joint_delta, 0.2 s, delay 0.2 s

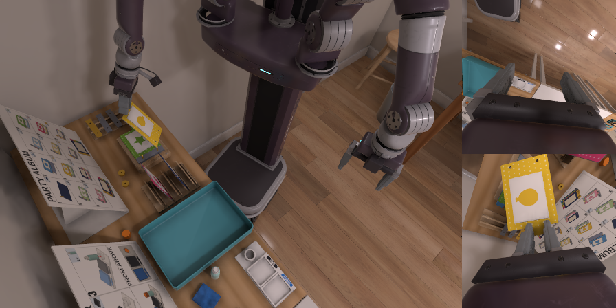R joints 9 28 25 111 5 -3 44, 460 -253 1028, 33 -6 -94, 81 53 25, 23. L joints 48 14 27 103 0 36 -48, 302 453 1110, 0 0 -100, 0 100 0, 94. Torso joints 858. Base. Camera 828 361 1765, -48 -27 -83, -56 82 6

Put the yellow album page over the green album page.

R549599444411569660517477 L500499500501500499500500 B500500500
